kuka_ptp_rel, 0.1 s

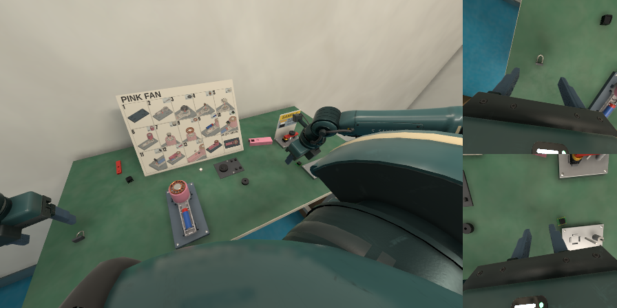R joints 73 110 -94 130 -112 59 31, 293 -469 75, 27 -12 -95, -8 -99 10, 36. L joints 66 52 -65 112 -109 93 50, 459 226 115, 17 -2 -98, -8 -100 0, 78. Torso joints 393. Base. Camera 95 -47 503, 58 -41 -71, -58 -82 0

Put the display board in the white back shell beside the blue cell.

R: PTP_REL {A1 -0.34, A2 2.05, A3 -0.85, A4 -3.03, A5 4.56, A6 -3.63, A7 -7.07}
